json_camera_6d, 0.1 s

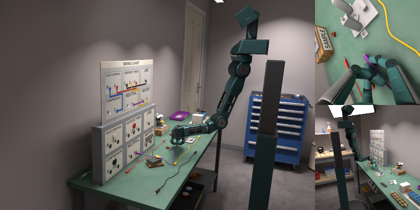R 138 262 1724, 0 64 77, -5 77 -64, 21, tips 0 30 107, 11 7 152, -12 7 152. Base. Camera 1504, 3 -98 -21
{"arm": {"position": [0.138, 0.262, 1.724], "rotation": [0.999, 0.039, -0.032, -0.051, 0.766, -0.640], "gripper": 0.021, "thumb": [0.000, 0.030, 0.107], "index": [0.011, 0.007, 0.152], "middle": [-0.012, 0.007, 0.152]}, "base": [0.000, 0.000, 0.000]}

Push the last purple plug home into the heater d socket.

{"arm": {"position": [0.140, 0.236, 1.719], "rotation": [0.999, 0.039, -0.032, -0.051, 0.767, -0.639], "gripper": 0.006, "thumb": [0.000, 0.029, 0.106], "index": [-0.002, 0.000, 0.144], "middle": [0.001, 0.002, 0.145]}, "base": [0.000, 0.000, 0.000]}
